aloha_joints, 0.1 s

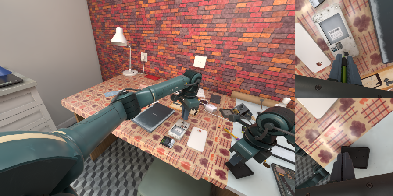R joints 82 25 -85 91 -97 85 3, 493 -53 45, 6 12 -99, 89 -46 0, 1. L joints 77 18 -63 53 -113 100 169, 611 175 60, 0 -1 -100, 66 75 0, 11. Torso joints 253. Base. Head 35 30. Camera 103 52 455, 71 49 -51, 57 -82 0
[1.351, 0.317, -1.102, 0.929, -1.978, 1.749, 2.945, 0.10, 1.437, 0.436, -1.476, 1.582, -1.693, 1.475, 0.044, 0.01, 0.253, 0.000, 0.000, 0.000, 0.611, 0.532]

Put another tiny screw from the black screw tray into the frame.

[1.347, 0.317, -1.104, 0.927, -1.980, 1.743, 2.944, 0.00, 1.406, 0.466, -1.427, 1.651, -1.723, 1.356, 0.067, 0.00, 0.253, 0.000, 0.000, 0.000, 0.610, 0.532]
